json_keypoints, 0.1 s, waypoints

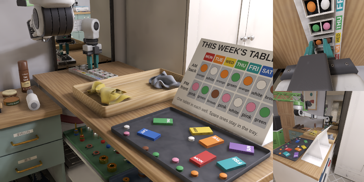R 857 279 49, -1 0 -100, -96 29 0, 29. Base. Camera -364 -707 464, 81 47 -34, 50 -87 0
{"arm": {"points": [858.1, 279.4, 169.1, 881.1, 271.8, 49.0, 833.8, 286.3, 49.3]}, "base": [0.0, 0.0, 0.000]}

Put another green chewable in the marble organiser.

{"arm": {"points": [858.1, 278.9, 199.1, 881.1, 271.9, 79.0, 833.7, 286.3, 79.3]}, "base": [0.2, 0.6, 0.000]}
